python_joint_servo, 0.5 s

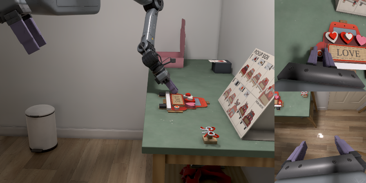R joints 44 111 -45 133 -54 16 -99, 353 -401 361, 32 30 -90, 70 -71 1, 94. L joints 23 75 -97 114 33 -52 -88, 311 428 28, 56 28 -77, 45 -89 0, 22. Torso joints 689. Camera 953 -817 456, -55 78 -30, 82 58 0
right.servo_j([0.770, 1.931, -0.788, 2.324, -0.947, 0.281, -1.729])
right.gripper.move(0.094)
left.servo_j([0.393, 1.309, -1.698, 1.990, 0.569, -0.916, -1.531])
left.gripper.move(0.022)
torso.move(0.689)

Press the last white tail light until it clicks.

left.servo_j([0.392, 1.309, -1.697, 1.991, 0.570, -0.918, -1.532])
left.gripper.move(0.012)
